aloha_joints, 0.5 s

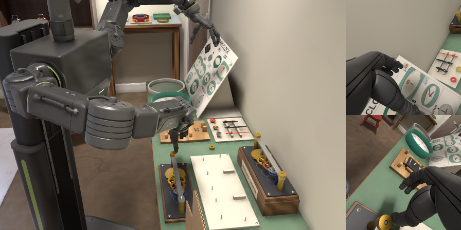R joints 95 24 -111 106 116 -40 -45, 386 46 77, 0 0 -100, -35 93 0, 43, tips 10 14 104, 20 70 105, 5 70 105, -8 33 56, -18 33 50. L joints 46 117 -29 121 105 -61 19, 380 425 313, 0 0 -100, -100 0 0, 81, tips 13 10 103, 18 -89 104, 3 -90 105, -11 -90 102, -24 -88 86. Torso joints 698. Base. Camera 674 -824 694, -28 83 -48, 95 32 0
[0.805, 2.039, -0.505, 2.119, 1.836, -1.073, 0.323, 1.00, 0.013, 0.010, 0.103, 0.018, -0.089, 0.104, 0.003, -0.090, 0.105, -0.011, -0.090, 0.102, -0.024, -0.088, 0.086, 1.654, 0.421, -1.937, 1.857, 2.016, -0.700, -0.788, 0.54, 0.010, 0.014, 0.104, 0.020, 0.070, 0.105, 0.005, 0.070, 0.105, -0.008, 0.033, 0.056, -0.018, 0.033, 0.050, 0.698, 0.000, 0.000, 0.000]

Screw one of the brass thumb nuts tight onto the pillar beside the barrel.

[0.806, 2.041, -0.502, 2.124, 1.836, -1.074, 0.327, 1.00, 0.013, 0.010, 0.103, 0.018, -0.089, 0.104, 0.003, -0.090, 0.105, -0.011, -0.090, 0.102, -0.024, -0.088, 0.086, 1.648, 0.435, -1.928, 1.859, 2.016, -0.711, -0.797, 0.74, 0.019, -0.003, 0.104, 0.020, 0.070, 0.105, 0.005, 0.070, 0.105, -0.008, 0.033, 0.056, -0.018, 0.033, 0.050, 0.698, 0.000, 0.000, 0.000]
